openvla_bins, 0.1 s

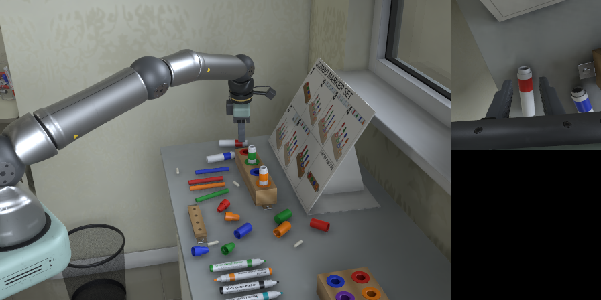R 50 -49 1668, 3 82 57, -3 57 -82, 35. Base. Camera 763, -2 -89 -46

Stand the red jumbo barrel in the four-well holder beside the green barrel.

128 131 131 128 128 128 82 128 128 128
